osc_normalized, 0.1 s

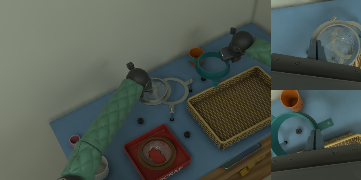R 938 -477 133, 43 -8 -90, -19 -98 0, 2. L 968 -27 154, 42 -16 -89, -36 -93 0, 2. Camera 108 327 1288, 59 -23 -77, -47 -88 -9

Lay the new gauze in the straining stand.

[0.000, 0.000, 0.000, 0.000, 0.000, 0.000, 1.00, -0.021, -0.102, -0.006, 0.002, 0.000, -0.043, 0.99]
